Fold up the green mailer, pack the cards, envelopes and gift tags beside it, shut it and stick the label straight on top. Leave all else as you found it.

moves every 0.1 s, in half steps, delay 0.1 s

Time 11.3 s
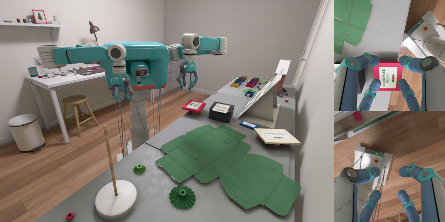C525 R443573432500600500403500525043t500472623i528500623m500529623r471500623e371524437 L523561452500600501404500472043t500528623i528500623m500472623r472500623e574515503

R504496502
L498496504 B510475508
L502496505 B524475526
R502500496 B539477550
R506502492502498501500 B546478566
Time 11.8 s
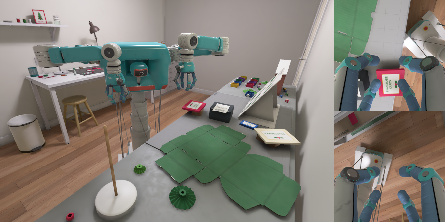C525 R444572424500600500404500526043t500472623i528500623m500529623r471500623e373524429 L524560443500600500404500474043t500528623i528500623m500472623r472500623e576515493

R504498500 L504500500 B546480571
B538482562
B523483547
hold
hold
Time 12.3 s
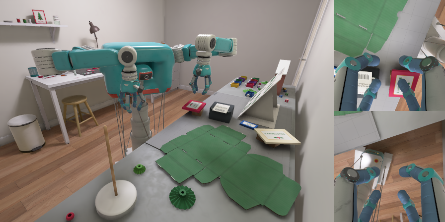C525 R465573409500600501401500510043t500472623i528500623m500529623r471500623e392524405 L541561441500600501409500459043t500528623i528500623m500472623r472500623e584515499

L498496503
hold
hold
hold
hold
